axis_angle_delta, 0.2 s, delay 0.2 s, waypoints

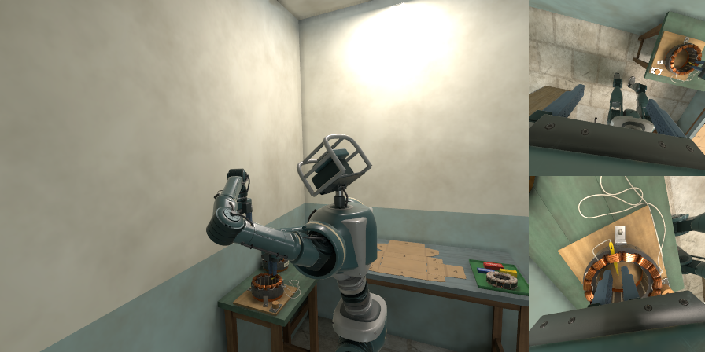R 449 -207 112, 0 0 -100, -98 18 0, 17. L 352 202 466, 0 0 -100, 0 -100 0, 110. Base. Camera -259 1061 791, 50 -86 -11, -87 -49 -5

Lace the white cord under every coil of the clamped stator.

right position: 0.1 0.4 -0.6; rotation: 0.77 -0.62 -0.12 0.1
left position: 0.0 -0.1 0.0
base: 0.0 0.0 0.0
